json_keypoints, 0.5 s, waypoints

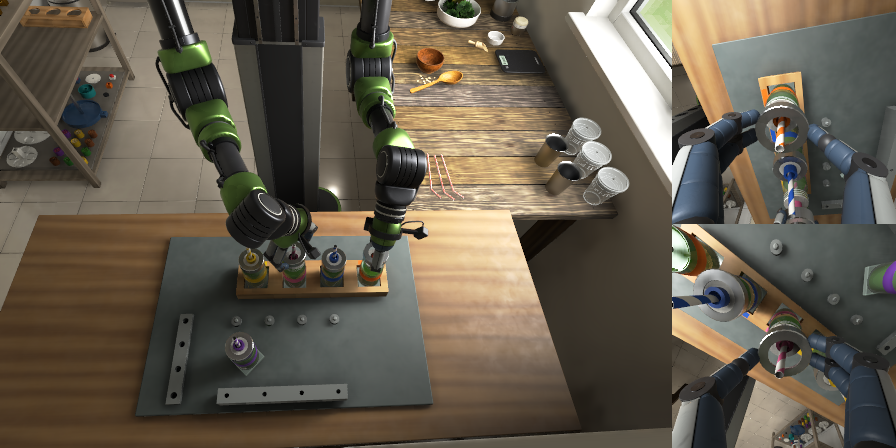R 511 44 1036, -1 0 -100, 67 -74 -1, 50, tips 0 -34 145, 12 34 146, -12 33 146. L 515 231 1037, -1 0 -100, 97 -24 -1, 50, tips 0 33 145, 12 -34 147, -12 -34 147. Base. Camera 890 77 1808, -50 7 -86, 4 100 6
{"right": {"points": [511.4, 44.1, 1156.5, 487.1, 70.2, 1036.7, 534.2, 18.3, 1036.3], "thumb": [0.0, -33.9, 145.3], "index": [11.5, 33.5, 146.4], "middle": [-11.5, 33.2, 146.3]}, "left": {"points": [516.3, 231.6, 1156.9, 549.2, 223.2, 1036.7, 481.3, 239.7, 1037.2], "thumb": [0.0, 32.9, 145.1], "index": [11.5, -34.1, 146.6], "middle": [-11.5, -34.1, 146.7]}, "base": [0.0, 0.0, 0.000]}

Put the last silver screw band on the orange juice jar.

{"right": {"points": [510.1, 44.4, 1131.7, 491.2, 63.7, 1011.6, 529.4, 24.2, 1011.8], "thumb": [0.0, -20.2, 142.9], "index": [11.5, 21.0, 143.7], "middle": [-11.5, 21.6, 144.3]}, "left": {"points": [515.1, 231.9, 1131.9, 540.7, 224.9, 1011.7, 487.7, 238.7, 1012.1], "thumb": [0.0, 18.7, 142.0], "index": [11.5, -22.0, 144.6], "middle": [-11.5, -22.0, 144.6]}, "base": [0.2, 0.1, 0.000]}
